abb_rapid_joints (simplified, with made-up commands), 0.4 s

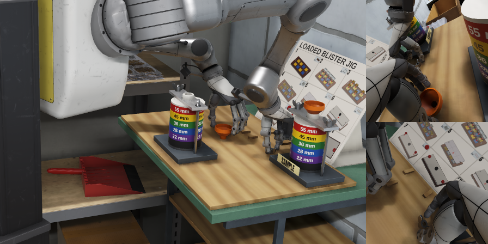R joints 93 30 -124 76 -124 35 -79, 703 -111 30, -1 1 -100, 100 -4 -1, 14, tips 15 29 134, 16 72 136, 7 47 80, -11 43 71. L joints 54 32 -57 82 82 -58 -36, 675 51 51, 0 0 -100, -13 99 0, 64, tips 12 -11 134, 25 -91 136, 7 -91 135, -11 -92 131. Torso joints 819. Base. Camera -668 -1013 685, 69 63 -34, 69 -72 6
T_ROB_R: MoveAbsJ [92.5,29.5,-123.7,76.3,-124.0,35.2,-79.1], v10, fine, tool0;
T_ROB_R: g_MoveTo 14.4;
T_ROB_R: Set_thumb [15.1,29.3,134.1];
T_ROB_R: Set_index [16.5,72.4,135.7];
T_ROB_R: Set_middle [7.1,47.3,80.5];
T_ROB_R: Set_ring [-10.8,43.5,71.4];
T_ROB_L: MoveAbsJ [53.9,32.5,-57.1,82.2,82.3,-57.7,-35.8], v10, fine, tool0;
T_ROB_L: g_MoveTo 64.1;
T_ROB_L: Set_thumb [12.0,-10.7,134.4];
T_ROB_L: Set_index [24.8,-90.9,135.9];
T_ROB_L: Set_middle [6.9,-91.2,135.5];
T_ROB_L: Set_ring [-11.5,-91.5,131.3];
Set_torso [818.8];
Set_base [0.0,0.0,0.0];

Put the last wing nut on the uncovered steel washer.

T_ROB_R: MoveAbsJ [92.2,29.4,-123.6,76.0,-124.4,35.2,-78.9], v10, fine, tool0;
T_ROB_R: g_MoveTo 14.6;
T_ROB_R: Set_thumb [14.9,28.8,134.3];
T_ROB_R: Set_index [16.4,72.1,135.6];
T_ROB_R: Set_middle [7.1,47.4,80.1];
T_ROB_R: Set_ring [-10.8,43.8,70.6];
T_ROB_L: MoveAbsJ [53.8,32.4,-57.1,82.0,82.1,-57.6,-35.9], v10, fine, tool0;
T_ROB_L: g_MoveTo 64.3;
T_ROB_L: Set_thumb [12.4,-10.5,134.4];
T_ROB_L: Set_index [24.7,-91.1,135.9];
T_ROB_L: Set_middle [6.9,-91.3,135.5];
T_ROB_L: Set_ring [-11.4,-92.1,131.2];
Set_base [0.0,-0.1,0.0];
